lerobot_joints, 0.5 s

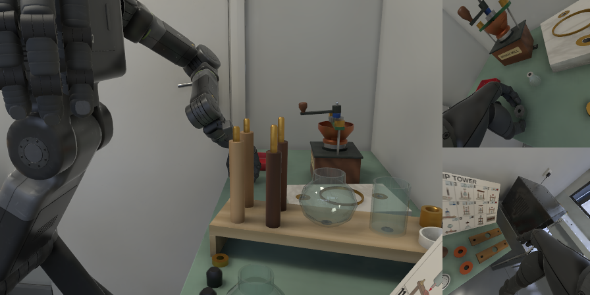R joints 117 102 -97 132 -120 105 -100, 287 -501 348, 0 0 -100, 50 -87 0, 96, tips 15 -12 123, 21 106 124, 4 106 125, -13 107 122, -28 104 102. L joints 49 47 -98 119 12 -91 121, 341 217 20, 1 0 -100, -82 -57 0, 36, tips 15 -21 124, 24 -72 125, 6 -72 125, -10 -41 62, -22 -40 57. Torso joints 373. Base. Camera 440 -759 377, -15 95 -26, 99 15 -3
{"right_j1.pos": 116.8, "right_j2.pos": 102.5, "right_j3.pos": -97.1, "right_j4.pos": 131.5, "right_j5.pos": -119.7, "right_j6.pos": 104.7, "right_j7.pos": -100.4, "right_grip.pos": 100, "right_thumb_x.pos": 15.0, "right_thumb_y.pos": -12.0, "right_thumb_z.pos": 123.1, "right_index_x.pos": 21.1, "right_index_y.pos": 105.6, "right_index_z.pos": 124.2, "right_middle_x.pos": 4.0, "right_middle_y.pos": 106.3, "right_middle_z.pos": 125.3, "right_ring_x.pos": -12.5, "right_ring_y.pos": 106.7, "right_ring_z.pos": 121.6, "right_little_x.pos": -28.1, "right_little_y.pos": 104.4, "right_little_z.pos": 102.2, "left_j1.pos": 49.3, "left_j2.pos": 47.3, "left_j3.pos": -98.3, "left_j4.pos": 119.1, "left_j5.pos": 12.2, "left_j6.pos": -90.7, "left_j7.pos": 120.9, "left_grip.pos": 38, "left_thumb_x.pos": 14.6, "left_thumb_y.pos": -21.1, "left_thumb_z.pos": 124.1, "left_index_x.pos": 24.2, "left_index_y.pos": -72.0, "left_index_z.pos": 125.2, "left_middle_x.pos": 6.3, "left_middle_y.pos": -72.2, "left_middle_z.pos": 124.9, "left_ring_x.pos": -10.4, "left_ring_y.pos": -41.0, "left_ring_z.pos": 61.8, "left_little_x.pos": -21.8, "left_little_y.pos": -39.7, "left_little_z.pos": 56.9, "t1.pos": 372.5, "forward.pos": 0.0, "left.pos": 0.0, "turn_left.pos": 0.0}

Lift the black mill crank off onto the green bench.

{"right_j1.pos": 116.8, "right_j2.pos": 102.5, "right_j3.pos": -97.1, "right_j4.pos": 131.5, "right_j5.pos": -119.7, "right_j6.pos": 104.7, "right_j7.pos": -100.4, "right_grip.pos": 100, "right_thumb_x.pos": 14.9, "right_thumb_y.pos": -12.0, "right_thumb_z.pos": 123.1, "right_index_x.pos": 21.1, "right_index_y.pos": 105.6, "right_index_z.pos": 124.2, "right_middle_x.pos": 3.9, "right_middle_y.pos": 106.3, "right_middle_z.pos": 125.3, "right_ring_x.pos": -12.6, "right_ring_y.pos": 106.7, "right_ring_z.pos": 121.6, "right_little_x.pos": -28.2, "right_little_y.pos": 104.3, "right_little_z.pos": 102.2, "left_j1.pos": 54.9, "left_j2.pos": 51.6, "left_j3.pos": -95.7, "left_j4.pos": 129.2, "left_j5.pos": 17.5, "left_j6.pos": -94.9, "left_j7.pos": 115.4, "left_grip.pos": 28, "left_thumb_x.pos": 15.4, "left_thumb_y.pos": -23.1, "left_thumb_z.pos": 123.8, "left_index_x.pos": 23.4, "left_index_y.pos": -70.5, "left_index_z.pos": 125.2, "left_middle_x.pos": 6.3, "left_middle_y.pos": -70.6, "left_middle_z.pos": 124.9, "left_ring_x.pos": -10.3, "left_ring_y.pos": -40.2, "left_ring_z.pos": 66.1, "left_little_x.pos": -21.2, "left_little_y.pos": -39.3, "left_little_z.pos": 59.5, "t1.pos": 372.5, "forward.pos": 0.0, "left.pos": 0.0, "turn_left.pos": 0.0}
